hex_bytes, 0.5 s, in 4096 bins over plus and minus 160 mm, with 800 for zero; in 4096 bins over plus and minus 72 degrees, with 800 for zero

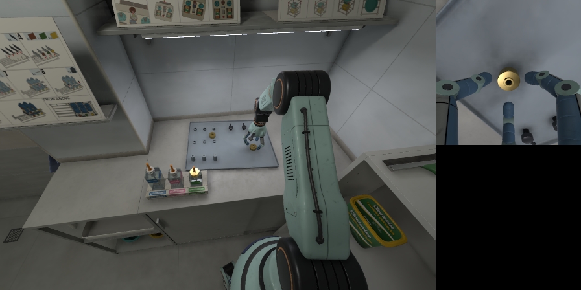R 206 690 606, 0 100 -1, -46 1 89, 55, tips 0 -36 146, 31 17 146, -31 18 147. Base. Camera 1561, 0 76 65, 100 0 0

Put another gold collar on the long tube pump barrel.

7FC81094F7FA80E7F19BC800800800800800800800800800800800800
